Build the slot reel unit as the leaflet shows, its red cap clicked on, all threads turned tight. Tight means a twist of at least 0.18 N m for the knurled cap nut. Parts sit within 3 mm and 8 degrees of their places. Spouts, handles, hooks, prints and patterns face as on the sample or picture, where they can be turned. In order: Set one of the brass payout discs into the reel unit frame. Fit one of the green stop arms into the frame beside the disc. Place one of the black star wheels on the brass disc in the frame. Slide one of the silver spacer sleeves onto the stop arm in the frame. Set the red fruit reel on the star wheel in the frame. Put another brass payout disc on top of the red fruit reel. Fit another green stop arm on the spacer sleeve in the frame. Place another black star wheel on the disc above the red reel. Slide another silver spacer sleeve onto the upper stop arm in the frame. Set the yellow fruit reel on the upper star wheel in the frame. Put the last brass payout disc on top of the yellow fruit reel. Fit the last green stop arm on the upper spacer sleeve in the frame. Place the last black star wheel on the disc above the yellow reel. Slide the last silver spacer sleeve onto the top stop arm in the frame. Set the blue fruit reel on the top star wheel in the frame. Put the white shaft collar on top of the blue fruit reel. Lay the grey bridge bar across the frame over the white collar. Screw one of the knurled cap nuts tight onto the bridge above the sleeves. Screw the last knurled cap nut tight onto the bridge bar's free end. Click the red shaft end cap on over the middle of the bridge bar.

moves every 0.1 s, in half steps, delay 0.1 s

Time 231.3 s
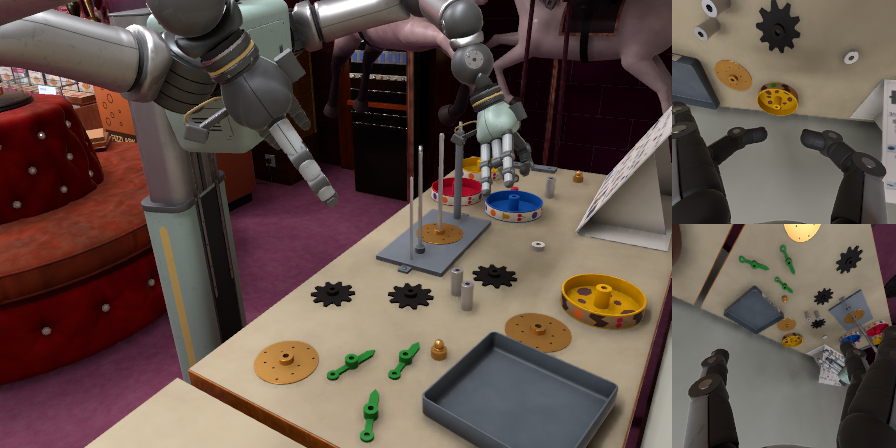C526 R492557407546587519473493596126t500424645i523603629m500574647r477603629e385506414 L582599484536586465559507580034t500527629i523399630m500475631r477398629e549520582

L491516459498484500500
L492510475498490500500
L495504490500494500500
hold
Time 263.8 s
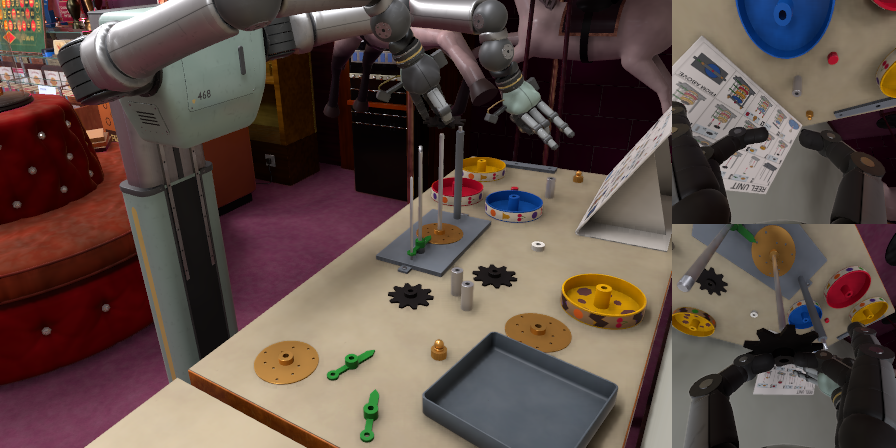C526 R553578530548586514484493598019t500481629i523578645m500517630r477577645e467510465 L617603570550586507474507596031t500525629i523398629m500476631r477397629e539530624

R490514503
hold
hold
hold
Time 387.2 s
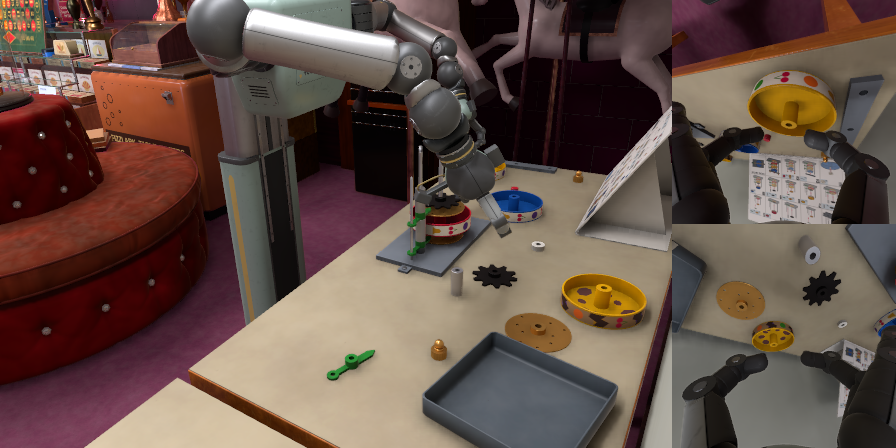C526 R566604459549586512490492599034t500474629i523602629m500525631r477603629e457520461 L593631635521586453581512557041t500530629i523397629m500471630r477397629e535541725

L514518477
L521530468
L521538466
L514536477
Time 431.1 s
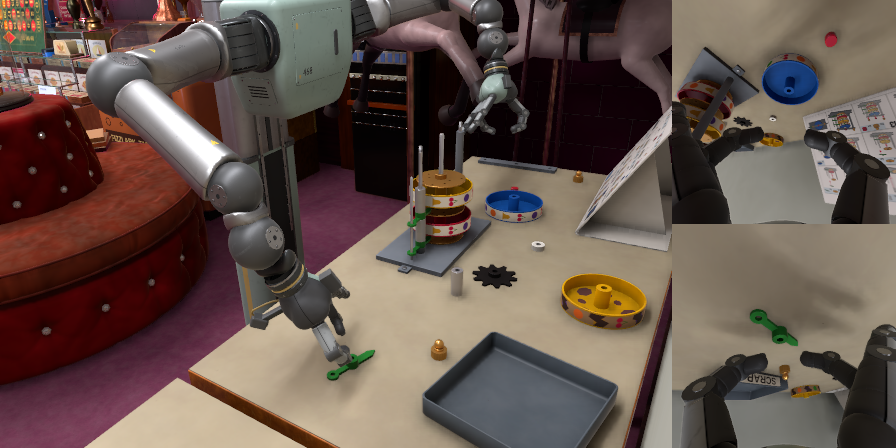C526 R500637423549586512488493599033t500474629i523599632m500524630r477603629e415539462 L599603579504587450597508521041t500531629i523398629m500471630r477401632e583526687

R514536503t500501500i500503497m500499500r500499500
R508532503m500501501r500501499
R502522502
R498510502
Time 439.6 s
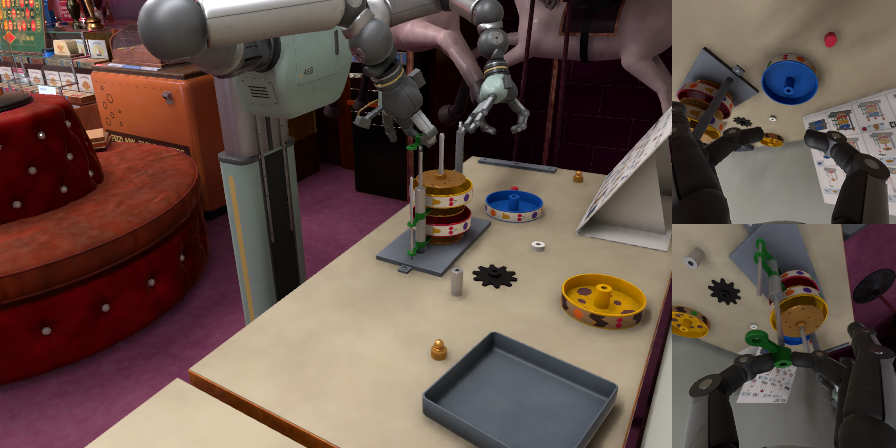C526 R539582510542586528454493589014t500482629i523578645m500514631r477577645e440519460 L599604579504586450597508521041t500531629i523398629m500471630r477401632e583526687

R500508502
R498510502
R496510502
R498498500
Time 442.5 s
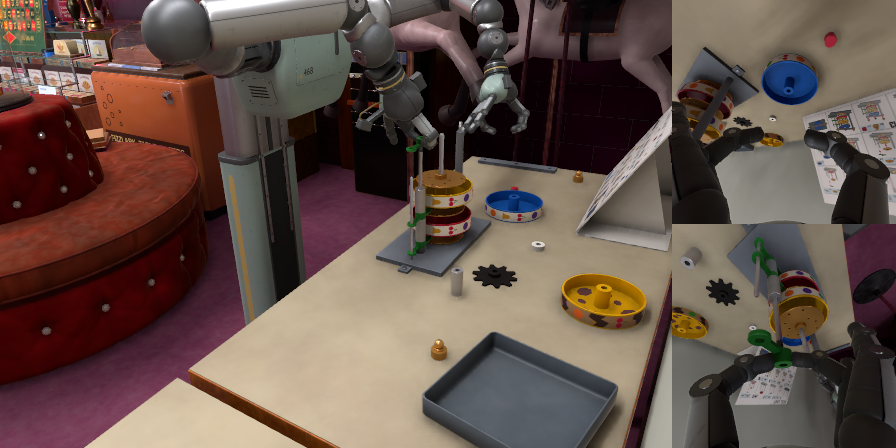C526 R539583511542586528454493589014t500482628i523578645m500514631r477577645e441520460 L599604579504586450597508521041t500531629i523398629m500471630r477401632e583526687

R496496500
hold
hold
hold
R498502502
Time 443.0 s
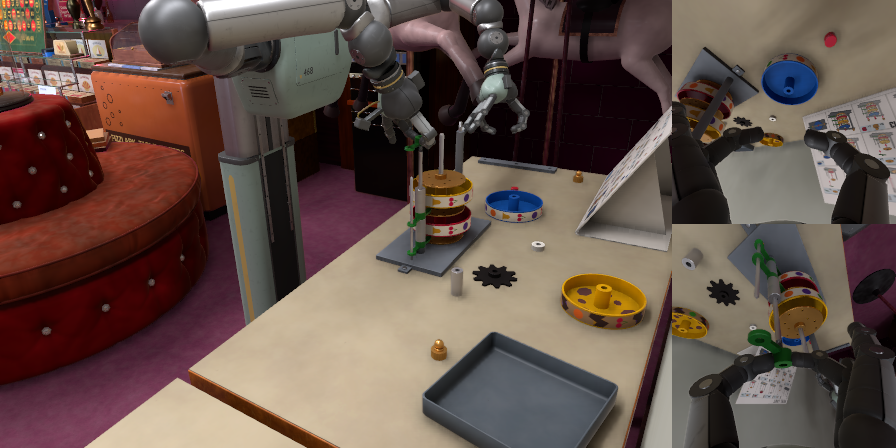C526 R539583510542586529454493589014t500482628i523578645m500514631r477577645e440520460 L599604579504586450597508521041t500531629i523398629m500471630r477401632e583526687

R498506502
R498508500
R498508500
R496512500
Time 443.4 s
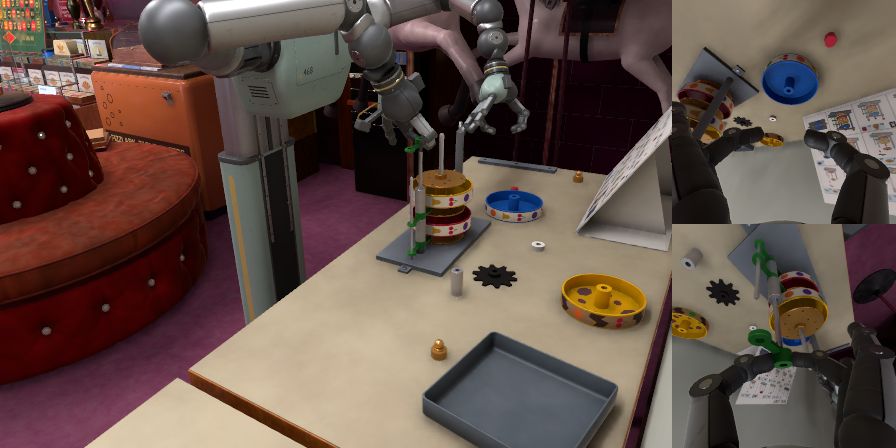C526 R539583510542586528454493588014t500482628i523578645m500514630r477577645e440520459 L599603579504586450597508521041t500531629i523398629m500471630r477401632e583526687

R498498500
hold
hold
Rt500516491m500472478
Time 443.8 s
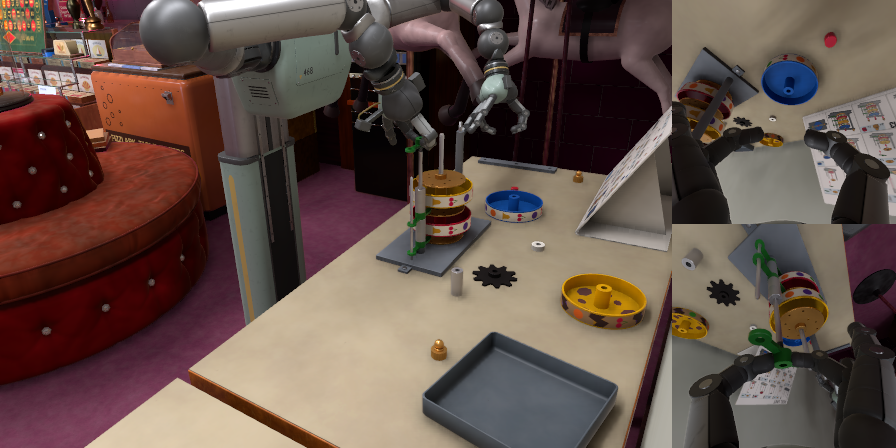C526 R539584510542586528454493589014t500482628i523578645m500514630r477577645e440520459 L600604579504587450597508521041t500531629i523398629m500471630r477401632e583526687

hold
hold
R502496504
R505494506
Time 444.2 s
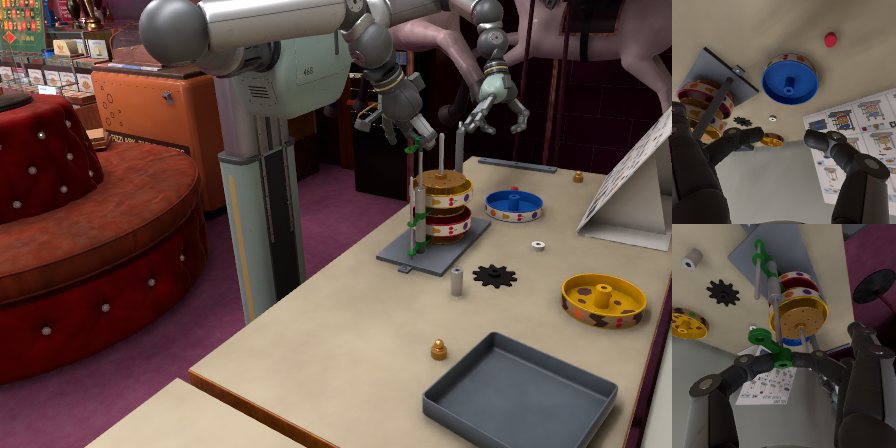C526 R539583510542586528454493589014t500482628i523578645m500514630r477577645e440520459 L599603579504586450597508521041t500531629i523398629m500471630r477401632e583526687

R503494506
hold
hold
R498498500
hold
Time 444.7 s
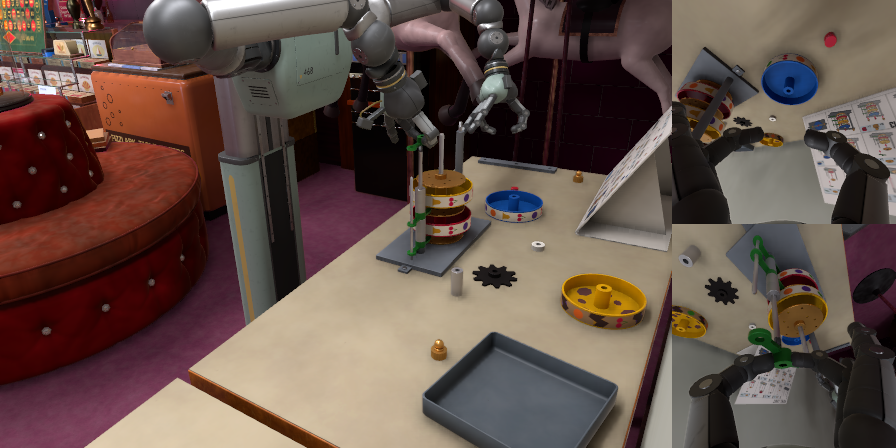C526 R540583511542586528454493589014t500482628i523578645m500514630r477577645e442520460 L599604579504586450597508521041t500531629i523398629m500471630r477401632e583526687

R498502500
R498506502
R498508502
R498508502
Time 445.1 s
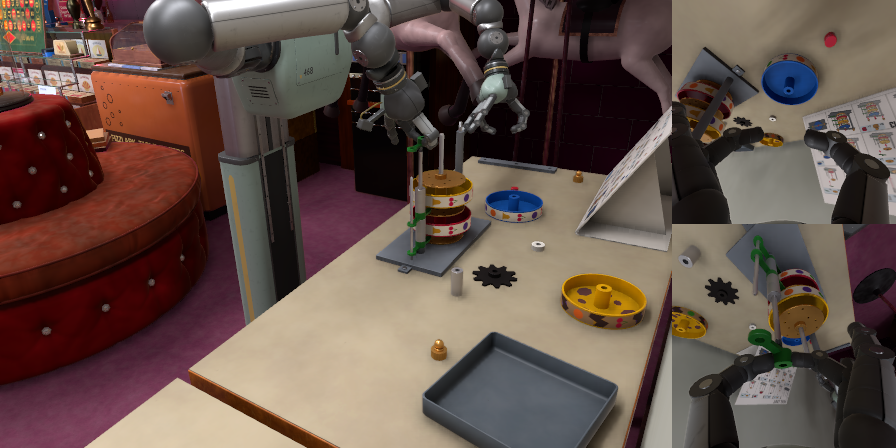C526 R540583511542586528454493589014t500482628i523578645m500514630r477577645e442520459 L599604579504586450597508521041t500531629i523398629m500471630r477401632e583526687

R496510500
R498498500
hold
hold
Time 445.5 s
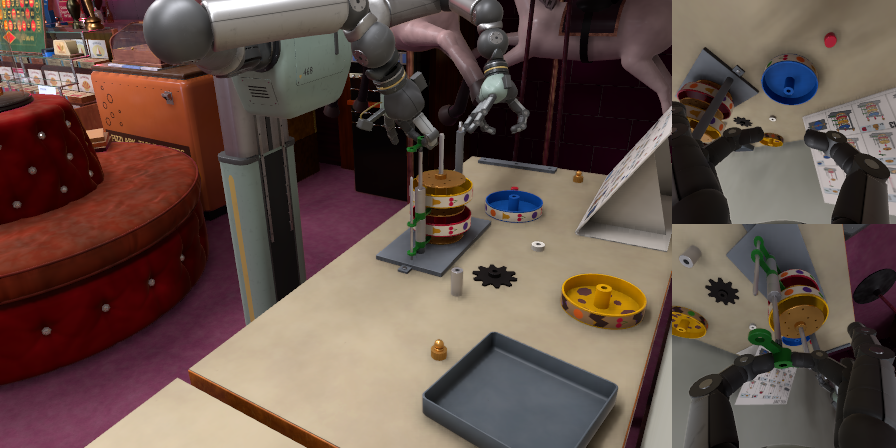C526 R540583511542586528454493589014t500482628i523578645m500514630r477577645e442520459 L599604579504586450597508521041t500531629i523398629m500471630r477401632e583526687

R496498502
hold
hold
R494496500500498500500
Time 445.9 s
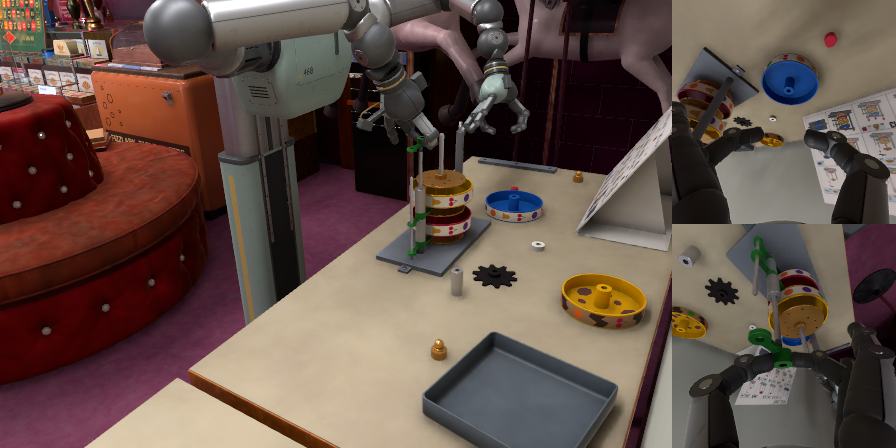C526 R540583511542586528454493589014t500482628i523578645m500514630r477577645e442520459 L599604579504586450597508521041t500531629i523398629m500471630r477401632e583526687

R492494497
hold
R496496500
hold
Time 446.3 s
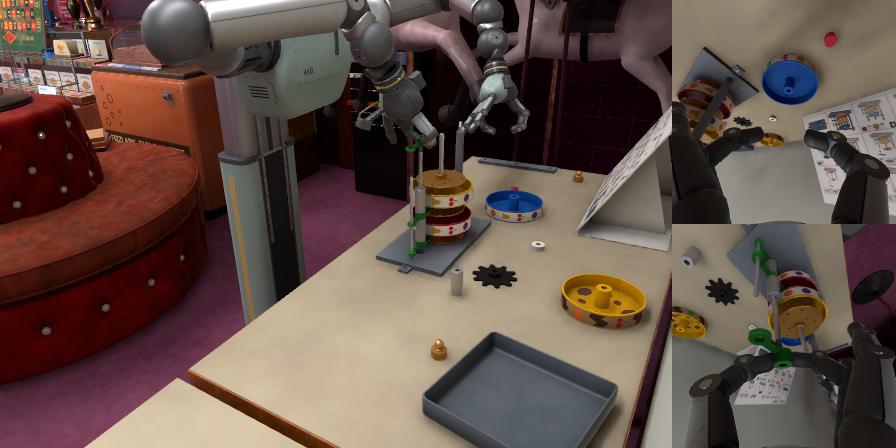C526 R539583511541586529453493588014t500482628i523578645m500514630r477577645e441520459 L599604579504586450597508521041t500531629i523398629m500471630r477401632e583526687

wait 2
R498502502
R498506502
R498508500
R498508500
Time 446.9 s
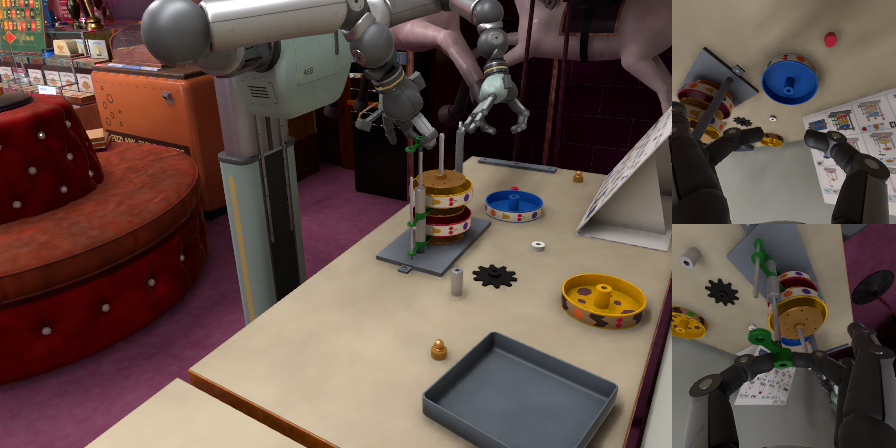C526 R539583511542586529453493588014t500482628i523578645m500514630r477577645e441520459 L599604579504586450597508521041t500531629i523398629m500471630r477401632e583526687

R496512500
R498498500
hold
hold
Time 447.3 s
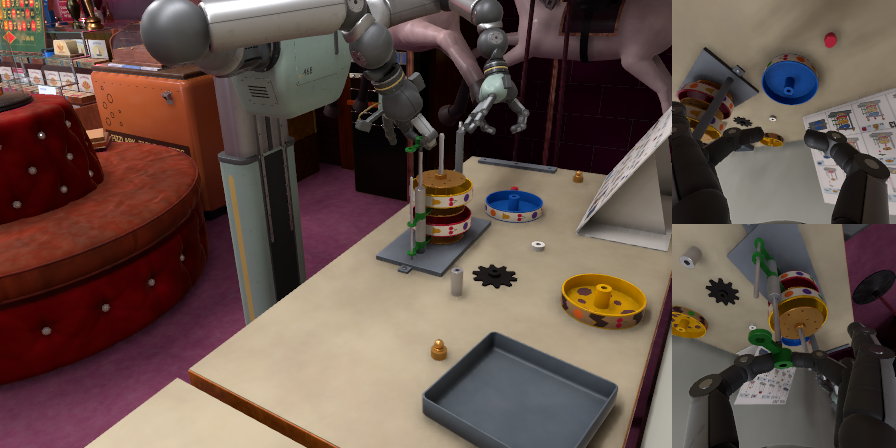C526 R539583511542586529453493588014t500482628i523578645m500514630r477577645e441521459 L599604579504586450597508521041t500531629i523398629m500471630r477401632e583526687

hold
hold
hold
R498496500
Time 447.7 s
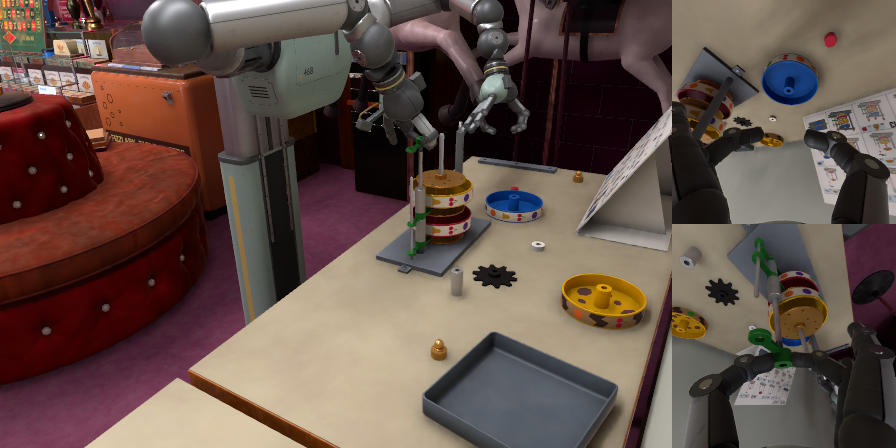C526 R539583511541586529453493588014t500482628i523578645m500514630r477577645e441521459 L599604579504586450597508521041t500531629i523398629m500471630r477401632e583526687

R500494500498502500500
hold
R500496502
hold
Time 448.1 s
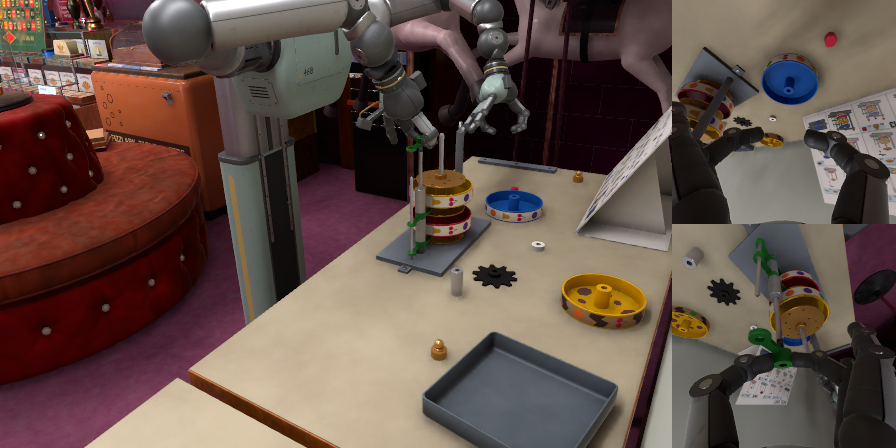C526 R540583511542587528454494589014t500482628i523578645m500514630r477577645e441520459 L599604579504586450597508521041t500531629i523398629m500471630r477401632e583526687

hold
hold
R498502500
R498506500
R496508500
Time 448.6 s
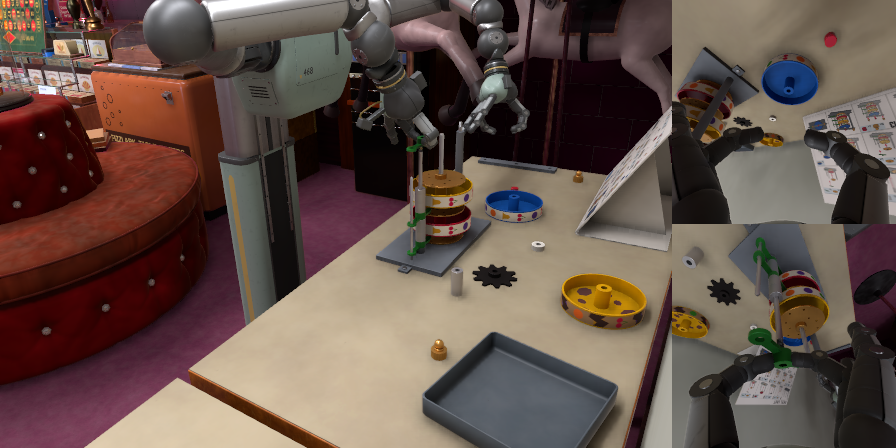C526 R540583511542587528454494589014t500482628i523578645m500514630r477577645e442520459 L599604579504586450597508521041t500531629i523398629m500471630r477401632e583526687

R496508502
R496512502
R498498500
hold
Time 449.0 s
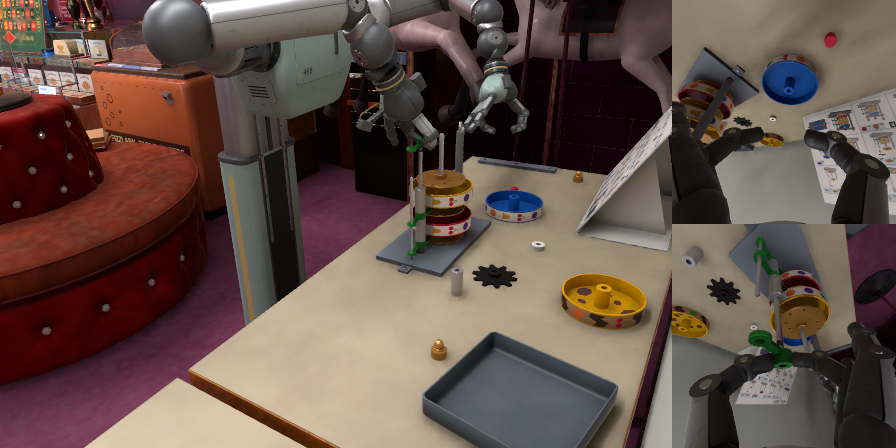C526 R540584511542586528454494589014t500482628i523578645m500514630r477577645e442521459 L599603579504586450597508521041t500531629i523398629m500471630r477401632e583526687

hold
hold
hold
hold
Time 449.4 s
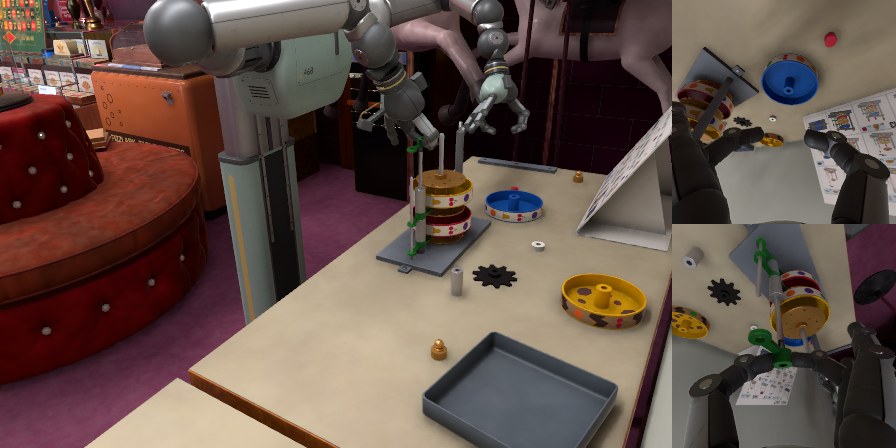C526 R540583510542587528454494589014t500482628i523578645m500514630r477577645e442520459 L599604579504586450597508521041t500531629i523398629m500471630r477401632e583526687

R492496501502500500500
R488494501
R490494499
hold
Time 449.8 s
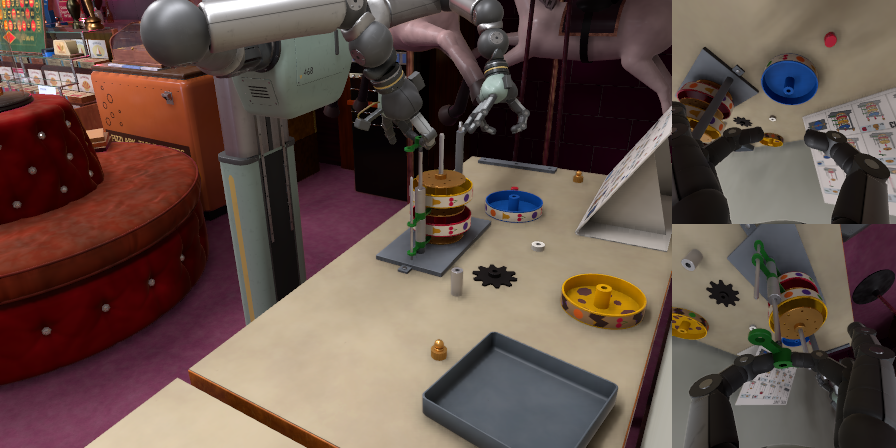C526 R539583510541586528454493588014t500482628i523578645m500514630r477577645e441521459 L599604579504586450597508521041t500531629i523398629m500471630r477401632e583526687

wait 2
R498500502
R498504502
R498506500
R498508500
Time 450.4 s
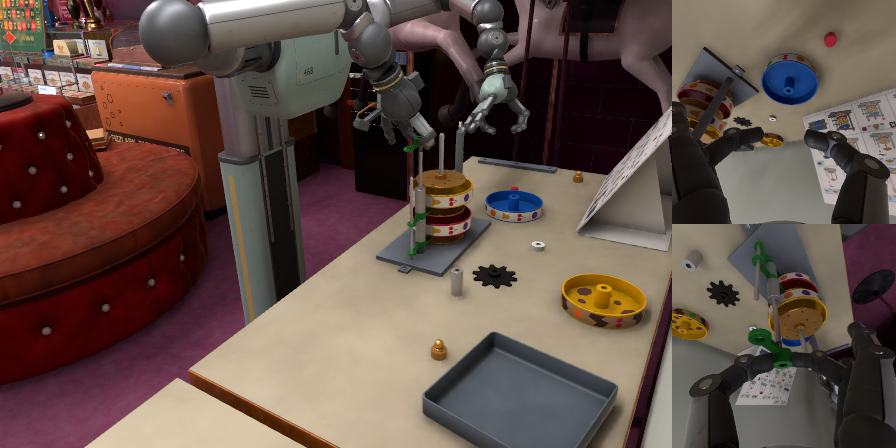C526 R538583510542586528454493589014t500482628i523578645m500513630r477577645e440521459 L599604579504586450597508521041t500531629i523398629m500471630r477401632e583526687

R496510500
R498498500500500500500
hold
hold
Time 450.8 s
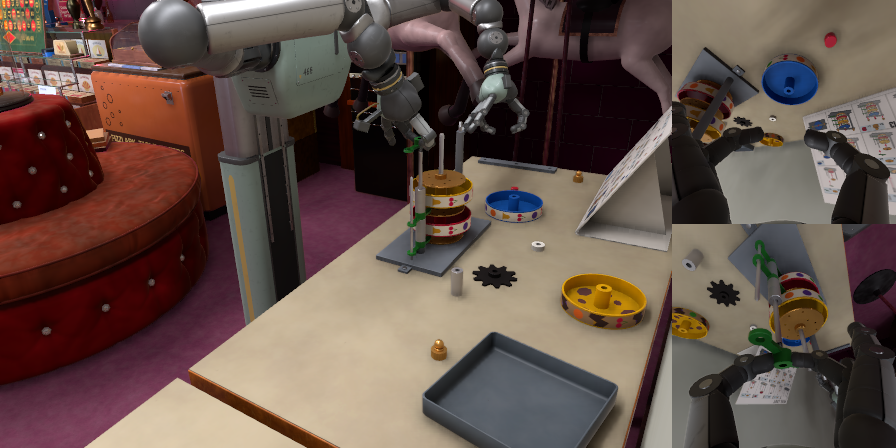C526 R539583510542586528454494589014t500482628i523578645m500514630r477577645e440521459 L599604579504586450597508521041t500531629i523398629m500471630r477401632e583526687

hold
hold
hold
R503496506
